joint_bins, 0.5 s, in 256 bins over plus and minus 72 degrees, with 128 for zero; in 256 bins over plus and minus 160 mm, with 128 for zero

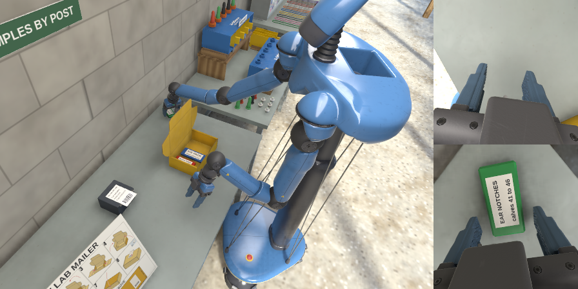R joints 26 41 42 -9 -70 34, 631 -521 29, 15 -23 -96, -85 -53 0, 76. L joints -8 -3 130 -15 -107 34, 452 219 162, 36 21 -91, 54 -84 2, 52. Torso joints 704. Base. Camera 446 938 1207, -6 -71 -70, -100 0 9

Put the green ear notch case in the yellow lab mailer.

128 131 119 128 134 129 205 128 128 128 128 128 128 142 128 128 128 128
